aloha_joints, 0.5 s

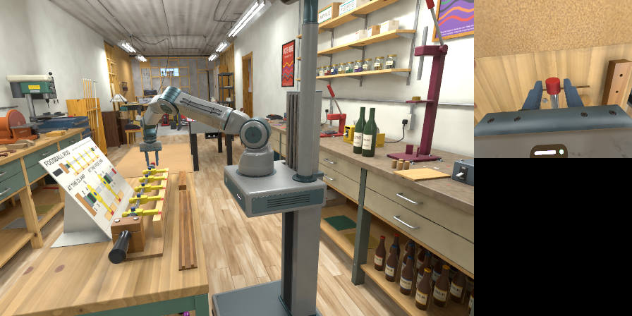R joints 28 67 -45 65 46 67 21, 485 -499 74, 0 1 -100, -100 8 0, 37. Torso joints 591. Base. Camera 407 989 457, -25 -93 -25, -96 27 -3
[0.495, 1.162, -0.793, 1.126, 0.806, 1.161, 0.365, 0.34, 0.591, 0.000, 0.000, 0.000]

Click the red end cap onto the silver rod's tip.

[0.493, 1.131, -0.799, 1.127, 0.790, 1.189, 0.371, 0.34, 0.591, 0.000, 0.000, 0.000]
